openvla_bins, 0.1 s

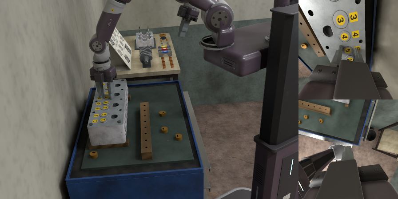R 147 -296 1471, -28 91 30, -45 -40 80, 0. L -176 -18 1326, 7 88 48, -94 -11 33, 36. Base. Camera 736, -8 -87 -48

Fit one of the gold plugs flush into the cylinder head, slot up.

128 128 128 128 128 128 0 128 125 126 128 128 128 115 128 128 128
